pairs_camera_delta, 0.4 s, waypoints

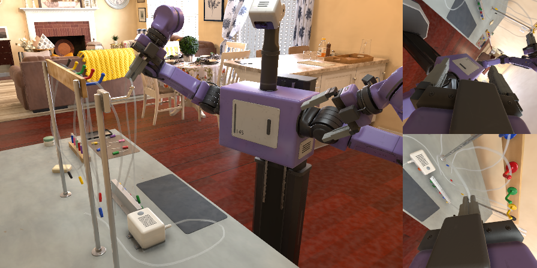R -214 -177 1014, -55 83 -1, -74 -49 -46, 5. L 303 -34 870, -63 31 71, -59 -79 -17, 94. Base. Camera 674, 0 -94 -35

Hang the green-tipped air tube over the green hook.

R: position x=-70 y=-72 z=+28 rotation rx=+0.9 ry=-12.6 rz=+3.4 grip=-5 | L: position x=+0 y=+0 z=+0 | base forward=+0 left=+0 turn_left=+0.0
